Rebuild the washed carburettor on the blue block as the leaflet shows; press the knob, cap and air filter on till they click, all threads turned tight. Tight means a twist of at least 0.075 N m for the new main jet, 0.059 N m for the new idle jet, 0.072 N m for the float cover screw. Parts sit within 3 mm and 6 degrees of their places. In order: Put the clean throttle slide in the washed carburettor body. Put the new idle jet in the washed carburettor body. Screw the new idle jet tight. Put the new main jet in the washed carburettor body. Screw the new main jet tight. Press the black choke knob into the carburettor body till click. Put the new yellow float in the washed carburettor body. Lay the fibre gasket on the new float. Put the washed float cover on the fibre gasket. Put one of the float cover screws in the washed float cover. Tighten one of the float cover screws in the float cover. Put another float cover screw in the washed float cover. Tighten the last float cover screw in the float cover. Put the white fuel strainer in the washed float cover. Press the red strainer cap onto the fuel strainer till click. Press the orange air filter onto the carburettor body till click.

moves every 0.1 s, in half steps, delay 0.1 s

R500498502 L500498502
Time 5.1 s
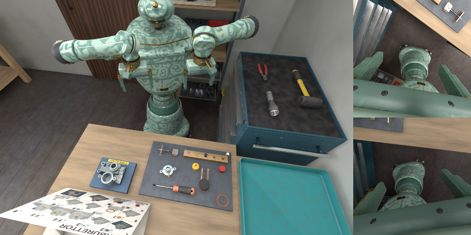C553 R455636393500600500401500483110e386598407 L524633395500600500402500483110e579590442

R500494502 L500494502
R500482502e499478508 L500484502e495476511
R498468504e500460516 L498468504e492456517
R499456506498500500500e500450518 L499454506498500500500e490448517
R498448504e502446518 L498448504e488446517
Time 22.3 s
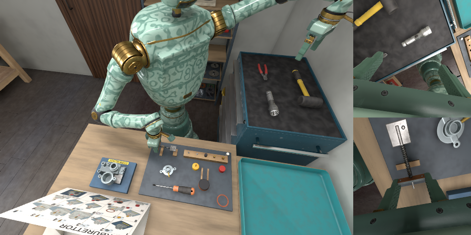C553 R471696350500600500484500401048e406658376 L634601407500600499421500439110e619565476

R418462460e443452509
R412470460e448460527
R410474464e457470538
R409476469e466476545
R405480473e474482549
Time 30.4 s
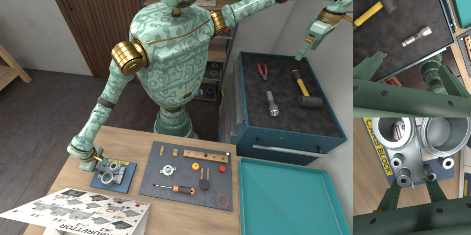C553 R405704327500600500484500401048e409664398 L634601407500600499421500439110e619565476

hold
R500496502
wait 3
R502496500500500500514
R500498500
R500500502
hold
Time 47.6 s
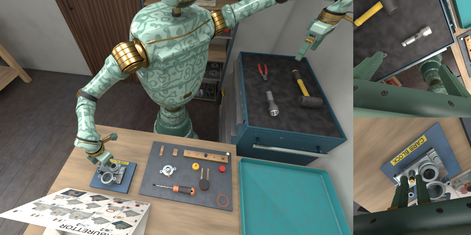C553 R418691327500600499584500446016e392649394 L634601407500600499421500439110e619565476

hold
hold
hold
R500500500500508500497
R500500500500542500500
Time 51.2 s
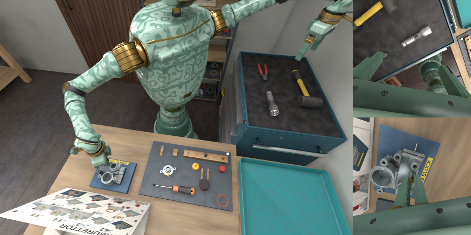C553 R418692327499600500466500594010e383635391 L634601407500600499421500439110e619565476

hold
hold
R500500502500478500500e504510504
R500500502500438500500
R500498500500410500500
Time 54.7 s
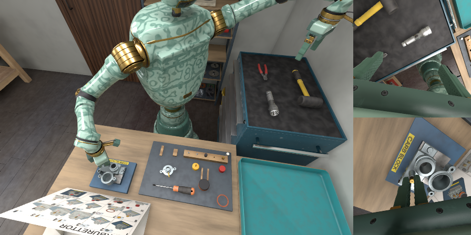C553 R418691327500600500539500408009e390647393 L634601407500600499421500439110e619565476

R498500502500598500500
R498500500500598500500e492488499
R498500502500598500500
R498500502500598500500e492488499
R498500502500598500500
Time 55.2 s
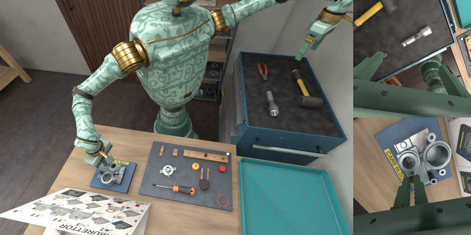C553 R418691327499600499448499415009e388643393 L634601407500600499421500439110e619565476

R500498502500600500500e492488497
R500498502500598498500
R500498502500598498500
R498498502500598500500e494490497
R498498502502598500500
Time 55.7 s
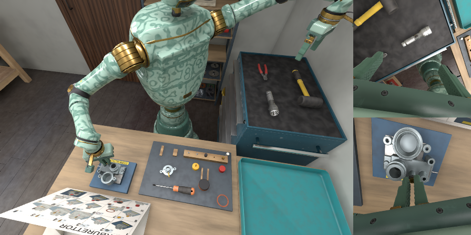C553 R418691327499600499400499502009e386640392 L634601407500600499421500439110e619565476

R500498502500598498500
R500498502500598498500e494490499
R500498502500598498500
R500498502500598500500e496492496
R500498502500598500500
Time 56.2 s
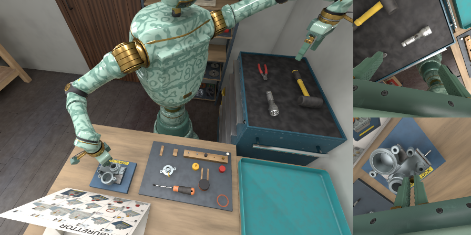C553 R418691327499600499436500577009e384637391 L634601407500600499421500439110e619565476

R500498502500576498500
R500498502500536498500
hold
hold
R500498502500498500506
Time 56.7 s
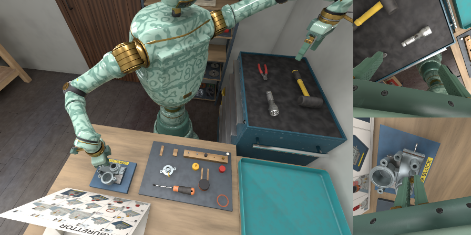C553 R418691327499600499466500594009e383636391 L634601407500600499421500439110e619565476

hold
hold
hold
R500500500500494500500
R500498500500458500500e504508502
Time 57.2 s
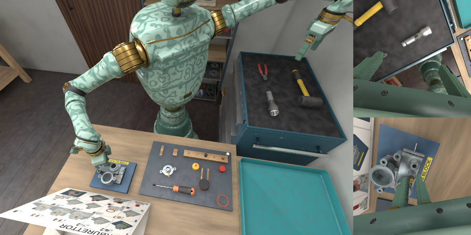C553 R418691327499600499464500593015e383636391 L634601407500600499421500439110e619565476

R500498500500420500500
R500498500500406500500e506510501
R500498498500402502500
R500498500500402502500e506510501
R500498500500402500500
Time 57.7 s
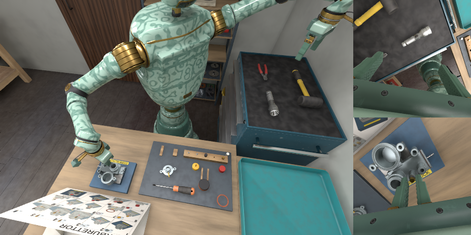C553 R418691327499600499406500533015e385639392 L634601407500600499421500439110e619565476

R500498500500402500500e508514503
R500500500500402502500
R498500500500402502500e506510501
R500500500500402500500
R500500502500402500500e508512503
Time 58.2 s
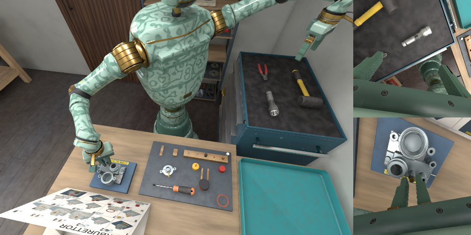C553 R418691326500600499418500443015e387642392 L634601407500600499421500439110e619565476

R500500502500402502500
R500500500500402502500e508514503
R500498500500400502500
R498500500500402500500e510516503
R498500500500402500500
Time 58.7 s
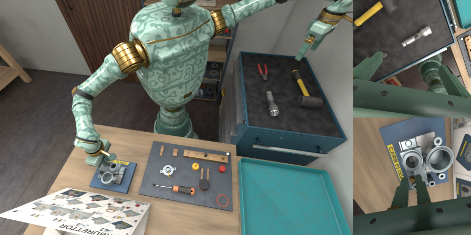C553 R418691327500600500509500400015e389645393 L634601407500600499421500439110e619565476

R500500502500402500500e513516505
R500500500500402502500
R500502500498402502500e514516503
R500502500500408500500
R500500500500444500500
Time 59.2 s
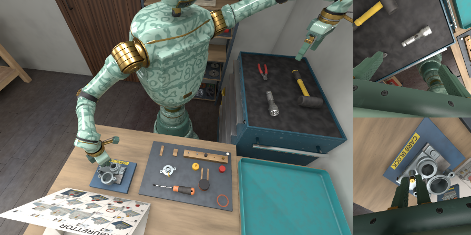C553 R418691327499600500580500440015e392649394 L634601407500600499421500439110e619565476

R500500500500482500500
hold
R500500502500500500492
hold
hold
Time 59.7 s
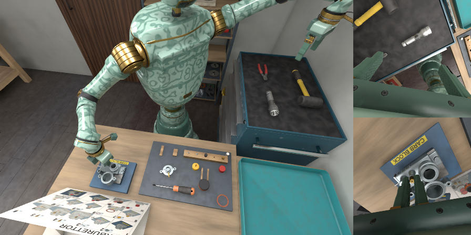C553 R418691327499600500585500447010e392649394 L634601407500600499421500439110e619565476

hold
R500500500500508500497e504506502
R500500500500542500497e500502502
R500500500500580500500
R500500500500596498500e488486499
R500500500500598498500
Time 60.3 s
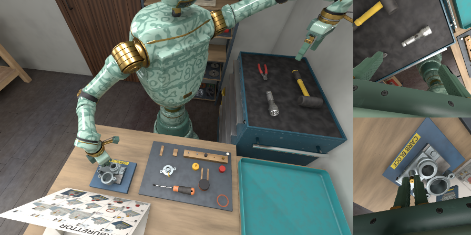C553 R418691327499600500556500417009e391648393 L634601407500600499421500439110e619565476

R500500500500598500500e492488499
R500500500500598500500
R500498500500598498500e492490499
R500498500500598498500
R500498500500598500500e490488499
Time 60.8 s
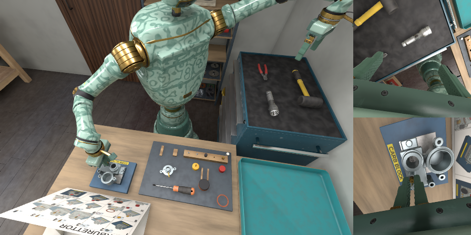C553 R418691327500600499456499410009e388644393 L634601407500600499421500439110e619565476

R500498500500598500500
R500498500500598500500e494490499
R500498500500598500500
R500498500500598498500
R500498500500598498500e492490499
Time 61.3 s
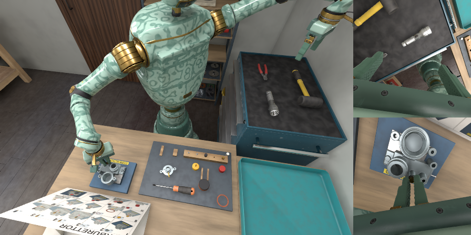C553 R418691327499600500403499474009e386641392 L634601407500600499421500439110e619565476

R500498500500598500500
R500498500500598500500e494492499
R500498500500598498500
R500498500500598498500
R500498500500598500500e496494500
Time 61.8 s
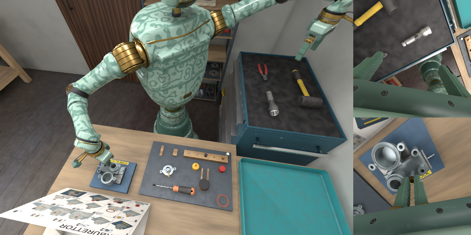C553 R418691327500600500423500563009e384637391 L634601407500600499421500439110e619565476

R500498500498592500500
R500498500498556500500
R500498500500518500500
hold
hold
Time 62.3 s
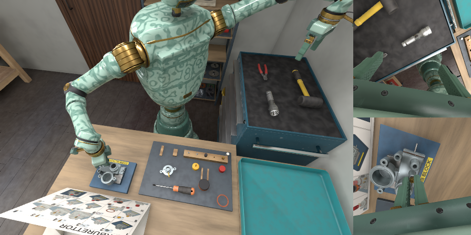C553 R418691327499600500466500594009e384637391 L634601407500600499421500439110e619565476

R500498500500500500506
hold
R498498500500492500500
R498498502500458500500
R500498502500420500500e505510506
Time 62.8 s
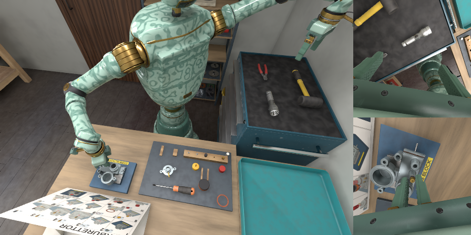C553 R418691327499600500459500591015e384637391 L634601407500600499421500439110e619565476

R500498500500404500500
R500498500500402500500e506512503
R500498502500402500500
R500500502500402502500e506512503
R500500500500402502500
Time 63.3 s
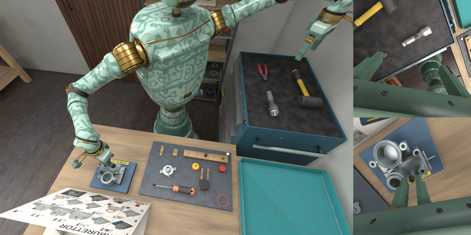C553 R418691327500600499403500524015e385640392 L634601407500600499421500439110e619565476

R500500500500402500500e508512501
R500500500500400500500
R500500500500400502500e508512503
R500500500500402502500
R500500500500402500500e508514503
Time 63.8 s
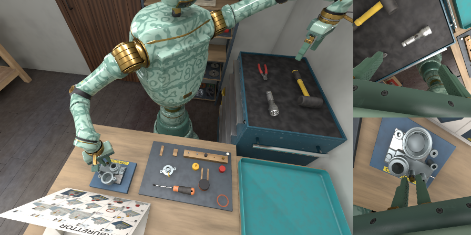C553 R418691327500600499425499434015e387643393 L634601407500600499421500439110e619565476

R500498502500402500500
R500498502500402502500e510514503
R498500500500402502500
R500500500500402500500e512516503
R500502500500402500500
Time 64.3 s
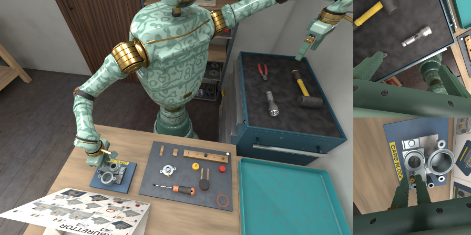C553 R418691327500600500510500400015e390647393 L634601407500600499421500439110e619565476

R500502500498402500500e513516505
R500502502498402502500e515518505
R500500502500408502500
R500500500500444500500
R498500500500480500500
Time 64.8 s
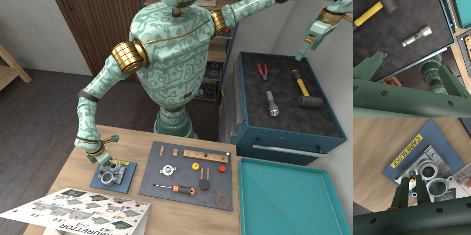C553 R418691327499600500583500444015e393650394 L634601407500600499421500439110e619565476

hold
R500500500500502500492
hold
hold
R500500500500500500500
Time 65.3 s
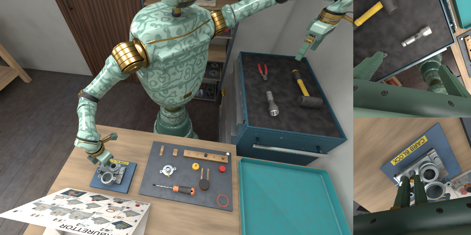C553 R418691327499600499585500447009e393650394 L634601407500600499421500439110e619565476

R500500500500500500497
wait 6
R498502500500544500500e500500502
R498502500500588500500
R498500500500602500500e492490499
R498500500500602498500
R498500500500602498500e490488499
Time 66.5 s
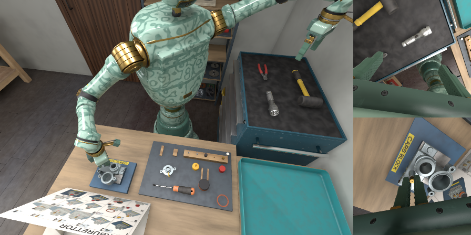C553 R418691327500600499538500407009e391648394 L634601407500600499421500439110e619565476

R498500500500602500500
R498500500500604500500e492488497
R498500502500598500500
R498500502500572500500
R498500502500546500500e498496498
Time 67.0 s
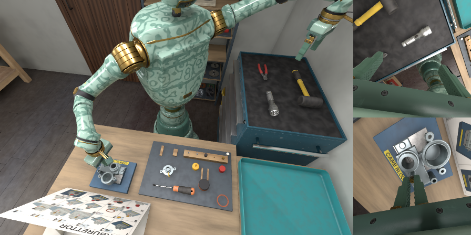C553 R418691327500600499447499415009e388644393 L634601407500600499421500439110e619565476

R498500502502536500500
R498500502502534500500
R498500502500534500500
R498500502500534500500
R498500502500540500500e500498500
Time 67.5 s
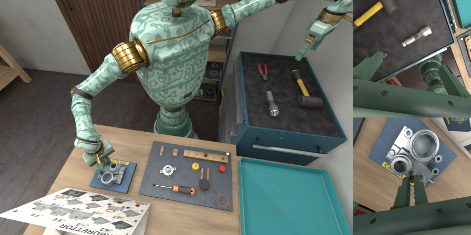C553 R418691327500600499421499439010e387643393 L634601407500600499421500439110e619565476

R498500502500550500500
R498500502500552500500
R498500502502552500500e496496496
R498500502502554500500
R498500502500554500500
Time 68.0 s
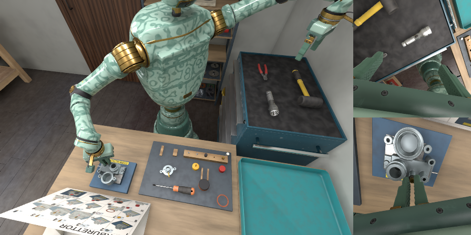C553 R418691326499600499402499483010e386642392 L634601407500600499421500439110e619565476

R498500502500552500500
R498500502500550500500e498496500
R500500500500486500500
hold
hold
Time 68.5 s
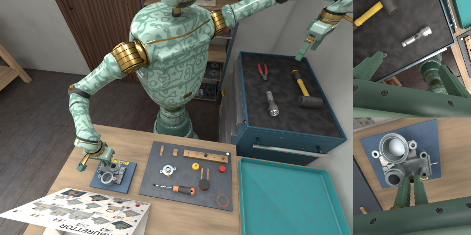C553 R418691327499600499400500503010e386641392 L634601407500600499421500439110e619565476

R498500500500500500504
hold
R498500500500508500500
R500500500500532500500
R500500500500554500500
R500500500500562500500e498498500
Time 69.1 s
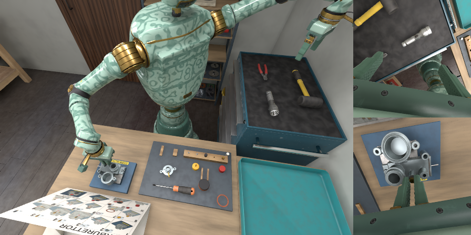C553 R418691326499600499402499519010e385640392 L634601407500600499421500439110e619565476

R500500500500562500500
R500498500500562498500
R500498502500562498500
R500498500500562500500e498498500
R500498500500554500500
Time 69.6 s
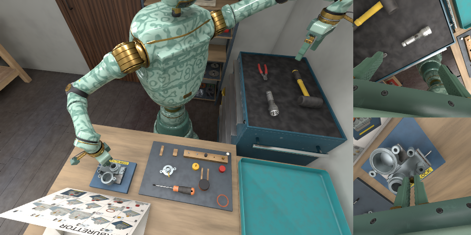C553 R418691327499600499430500571010e384638391 L634601407500600499421500439110e619565476

R500498500498530498500
hold
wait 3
R500498500500500500500
hold
hold
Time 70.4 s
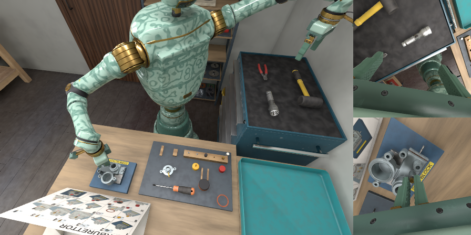C553 R418691327500600499445501583009e384638392 L634601407500600499421500439110e619565476

R500498500500500500510
R500498500500500500506
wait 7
R500500502
hold
hold
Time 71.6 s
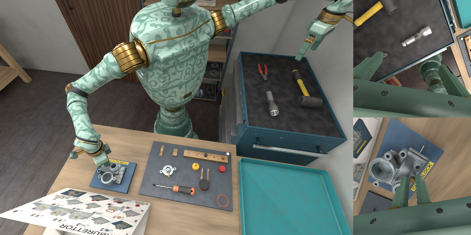C553 R418691327500600499445501583015e384638392 L634601407500600499421500439110e619565476

R504474500500490500500
R514452501500476500512
R547456504500460500500
R581472506500448500500
R601490508500444500500e510490433
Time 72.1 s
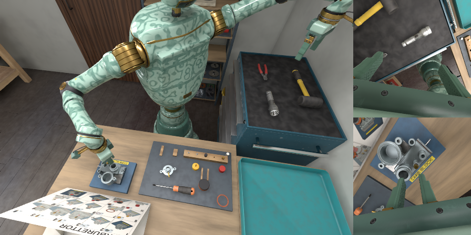C553 R428683327500600499423501564027e382632385 L634601408500600499421500439110e619565476

R605504508502442500500e519496422
R607508508502440498500
R607508510500440498500
R601506510500444498500e542488410
R595506509500448498500e553510425
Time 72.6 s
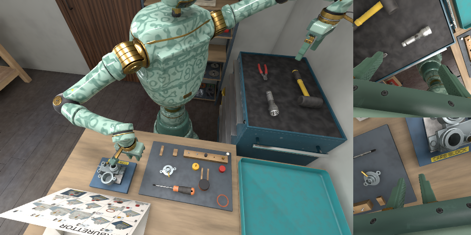C553 R456685330499600499401499514027e390628360 L634601407500600499421500439110e619565476

R597506509502446496500e567544443
R601506508502442496500e584572458
R607508510500442498500e597576465
R609506510498440498500e603566468
R607506510498440498500e606556474
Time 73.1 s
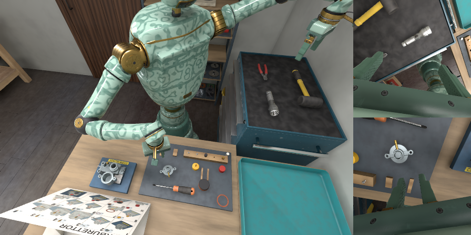C553 R484687332500600500408499461027e414645347 L634601407500600499421500439110e619565476

R605508510500442498500e607548482
R603506510500442498500e607538488
R603506510500442498500e606530496
R603508510500442498500e602516492
R603508510498442498500e600508495
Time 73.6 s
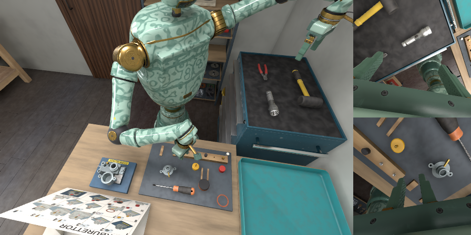C553 R513690335500600500444500417027e444654343 L634601407500600499421500439110e619565476

R601508510498442498500e601510508
R601508510500442498500e603512522
R604508512500442498500e603508528
R603508510498442498500e602500533
R601512510498442498500e598492533
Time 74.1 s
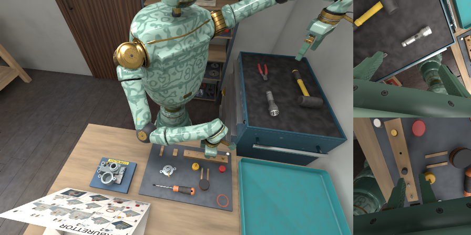C553 R542692337499600500498500400027e473655348 L634601407500600499421500439110e619565476

R599514511500444498500e591482531
R575524507500454498500
R543536504498466498500
R518530502498480496500
R504514500
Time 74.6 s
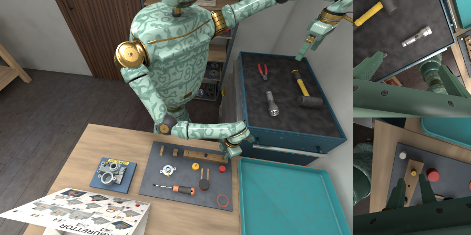C553 R559699339499600500536500407027e489651354 L634601407500600499421500439110e619565476

hold
hold
R498502498
R498508496
R498522496
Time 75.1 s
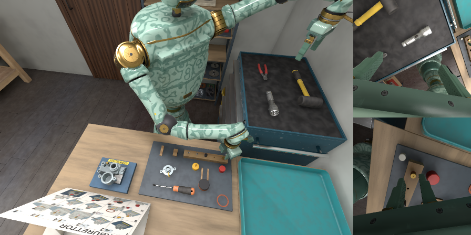C553 R559700338500600500536500407027e489652354 L634601407500600499421500439110e619565476

R498530496
R498524498
R500516500
R500510500
hold
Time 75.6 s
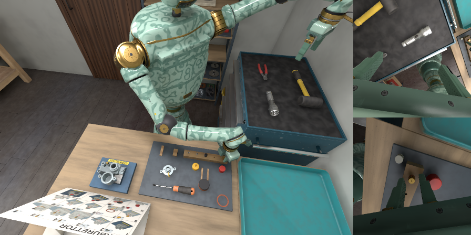C553 R559706338500600500536500407027e489652355 L634601407500600499421500439110e619565476

hold
R498500502500500500473
hold
hold
hold
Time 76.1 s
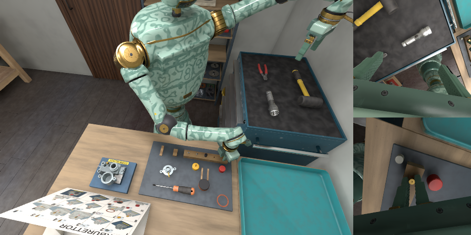C553 R559706338500600500536500407012e488653355 L634601407500600499421500439110e619565476

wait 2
R500478500
R498454498
R492430499
R482416498
R451430497502498502500
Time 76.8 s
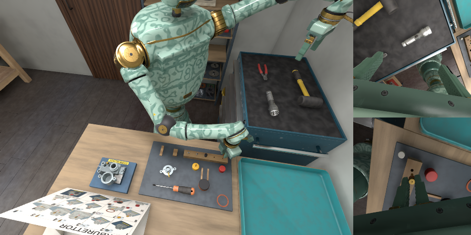C553 R557692338501600499536499407012e487651352 L634601407500600499421499439110e619565476

R421454493502498502500e431498454
R405476491500498502500e408492444
R399486492502498502500e398484445
R397492494502498502500e395480452
R397492494502498502500e396482468
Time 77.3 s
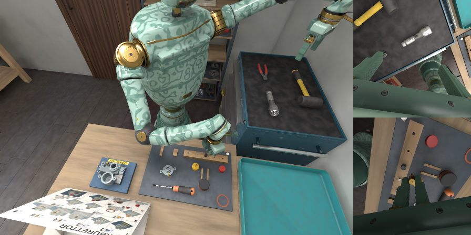C553 R532685336501600499538498407012e462649339 L634601407500600499421499439110e619565476

R395492492e398486482
R395492492502498502500e399486492
R397492492e399484498
R397492492500498502500e398478506
R397492492e397474512
